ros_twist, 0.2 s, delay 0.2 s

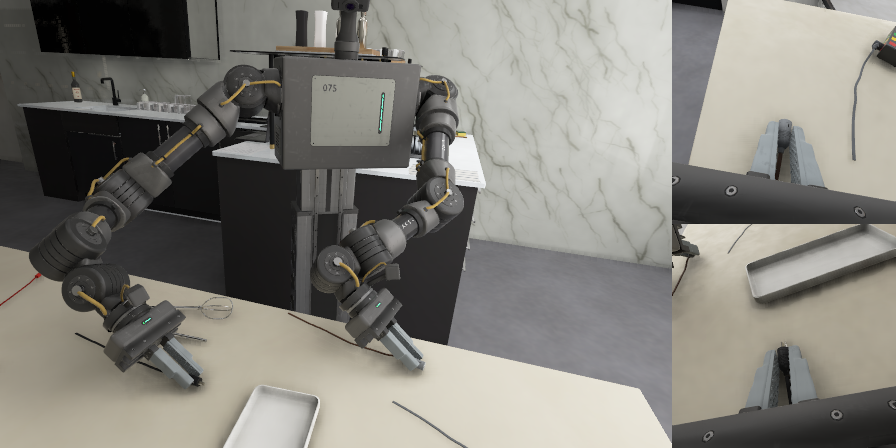R 566 -390 18, 50 66 -56, 80 -60 0, 12. L 613 -22 23, 59 57 -57, 70 -71 1, 14. Base. Camera 1080 -315 476, -89 27 -37, 27 96 5

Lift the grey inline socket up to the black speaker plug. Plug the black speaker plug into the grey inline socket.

right_twist: {linear: {x: 0.006, y: 0.034, z: 0.061}, angular: {x: 0.00, y: 0.00, z: 0.13}}
right_gripper: {position: 0.000}
left_twist: {linear: {x: -0.024, y: -0.003, z: 0.088}, angular: {x: -0.31, y: -0.23, z: -0.49}}
left_gripper: {position: 0.000}
cmd_vel: {linear: {x: 0.000, y: 0.000}, angular: {z: 0.00}}
